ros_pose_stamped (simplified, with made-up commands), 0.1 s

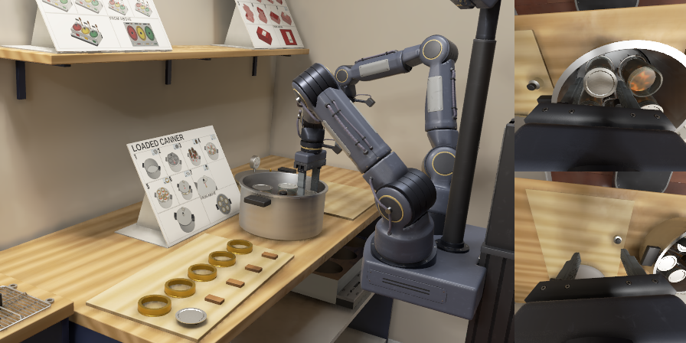R 431 -339 232, 0 0 -100, -17 99 0, 76. L 420 -65 123, 0 0 -100, 14 99 0, 63. Base. Camera -241 1505 613, 46 -85 -25, -87 -49 7
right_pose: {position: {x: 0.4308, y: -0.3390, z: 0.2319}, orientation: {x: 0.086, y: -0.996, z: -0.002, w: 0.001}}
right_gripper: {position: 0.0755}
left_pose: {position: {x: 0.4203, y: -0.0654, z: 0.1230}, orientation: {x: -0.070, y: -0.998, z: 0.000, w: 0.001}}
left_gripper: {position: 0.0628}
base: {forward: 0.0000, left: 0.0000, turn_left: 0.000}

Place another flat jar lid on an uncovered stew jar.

right_pose: {position: {x: 0.4310, y: -0.3390, z: 0.2318}, orientation: {x: 0.086, y: -0.996, z: -0.001, w: 0.001}}
left_pose: {position: {x: 0.4207, y: -0.0657, z: 0.1222}, orientation: {x: -0.070, y: -0.998, z: -0.001, w: 0.001}}
left_gripper: {position: 0.0758}
base: {forward: 0.0000, left: 0.0002, turn_left: 0.000}
